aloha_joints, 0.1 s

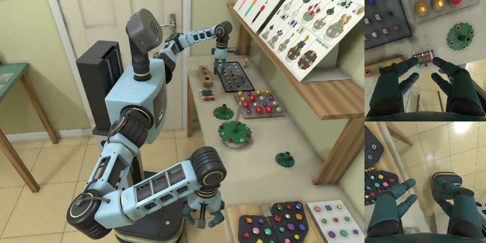R joints 134 97 -109 119 -82 114 24, 336 -422 954, 0 0 -100, -100 -1 0, 36, tips 19 -26 131, 19 26 131, -19 26 131, -19 -26 131. L joints 135 97 -110 120 -81 114 -65, 334 418 955, 0 0 -100, 0 -100 0, 26, tips 19 21 131, 19 -21 131, -19 -21 131, -19 21 131. Torso joints 570. Base. Camera 340 -765 1601, -13 74 -65, 99 17 0
[2.360, 1.695, -1.912, 2.090, -1.420, 1.995, -1.127, 0.23, 0.019, 0.021, 0.131, 0.019, -0.021, 0.131, -0.019, -0.021, 0.131, -0.019, 0.021, 0.131, 2.334, 1.687, -1.895, 2.076, -1.427, 1.994, 0.420, 0.32, 0.019, -0.026, 0.131, 0.019, 0.026, 0.131, -0.019, 0.026, 0.131, -0.019, -0.026, 0.131, 0.570, 0.000, 0.000, 0.000]

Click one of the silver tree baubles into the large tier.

[2.363, 1.686, -1.903, 2.083, -1.411, 2.004, -1.124, 0.23, 0.019, 0.021, 0.131, 0.019, -0.021, 0.131, -0.019, -0.021, 0.131, -0.019, 0.021, 0.131, 2.343, 1.679, -1.892, 2.068, -1.419, 2.004, 0.421, 0.32, 0.019, -0.026, 0.131, 0.019, 0.026, 0.131, -0.019, 0.026, 0.131, -0.019, -0.026, 0.131, 0.550, 0.000, 0.000, 0.000]
